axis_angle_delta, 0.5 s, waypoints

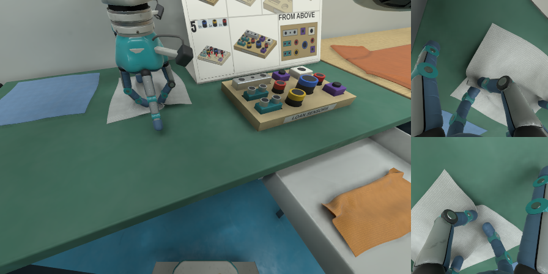R 449 111 793, 3 2 -100, -32 95 1, 15, tips 0 -13 122, 94 0 111, 0 15 123, -92 0 112. L 582 165 811, -3 -1 -100, 17 -99 0, 0, tips 0 5 121, 75 0 122, 0 -7 120, -76 0 122. Base. Head 0 46. Camera 158 0 981, 70 0 -72, 0 -100 0

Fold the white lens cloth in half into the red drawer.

right position: -0.1 0.5 0.5; gripper: 1.8; thumb: 0.0 -0.7 -0.1; index: 0.2 0.0 -0.2; middle: 0.0 -0.1 -0.2; ring: -0.3 0.0 -0.3
left position: 0.0 0.0 0.0; thumb: 0.0 -1.8 -1.3; index: 0.0 0.0 0.0; middle: 0.0 2.7 -2.2; ring: 0.0 0.0 0.0
base: 0.0 0.0 0.0
head: -0.1 0.0
